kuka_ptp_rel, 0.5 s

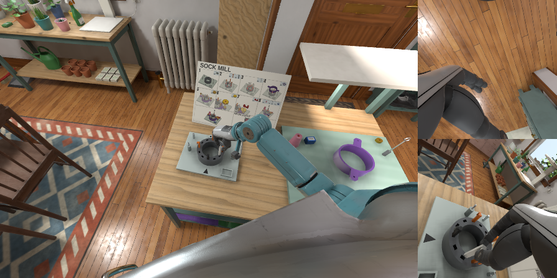R joints 8 22 -15 101 28 -62 -9, 449 -211 910, 3 1 -100, 90 44 3, 2, tips 15 34 124, 16 56 126, 6 45 62. L joints -45 15 -1 66 2 -56 -1, -258 381 718, -95 20 -25, -27 -9 96, 96, tips 15 12 123, 21 -106 124, 4 -106 125. Torso joints 458. Base. Head -21 54. Camera 96 -26 1505, 55 -21 -81, -36 -93 0

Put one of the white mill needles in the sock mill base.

R: PTP_REL {A1 0.11, A2 -0.46, A3 -0.46, A4 -0.64, A5 -1.17, A6 -0.21, A7 0.50}
R: GRIP(0.0)
